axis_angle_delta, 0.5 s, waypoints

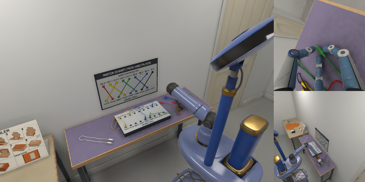R 485 -363 19, -9 -73 -68, 9 67 -73, 24, tips 0 -21 146, 18 9 146, -18 9 146. Base. Camera -356 830 1157, 69 -45 -57, -58 -81 -6

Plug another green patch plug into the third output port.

position: -0.2 -0.2 -0.5; rotation: 0.00 0.88 -0.47 0.2; gripper: 1.2; thumb: 0.0 0.7 0.0; index: -0.4 -0.1 0.0; middle: 0.4 -0.2 0.0
base: 0.0 0.0 0.0
